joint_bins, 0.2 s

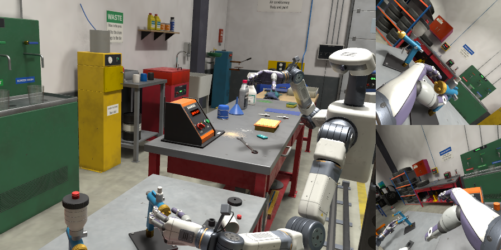R joints 66 49 -24 126 85 -58 74, 451 -77 470, -1 90 -43, 94 16 31, 96, tips 15 -12 123, 21 106 124, 4 106 125, -13 107 122, -28 104 102. L joints 2 33 63 71 103 -59 3, 441 697 153, 85 -53 0, -52 -84 -16, 46, tips 17 -16 124, 24 -77 125, 6 -78 125, -10 -40 62, -22 -40 56. Torso joints 608. Base. Camera -90 1501 654, 49 -84 -24, -86 -51 5

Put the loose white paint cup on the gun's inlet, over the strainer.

128 128 128 128 128 128 128 255 128 128 128 128 128 128 128 128 128 128 128 128 128 128 128 127 129 130 127 129 126 128 120 127 128 128 128 128 128 128 128 128 128 128 129 128 128 129 128 128 128 128
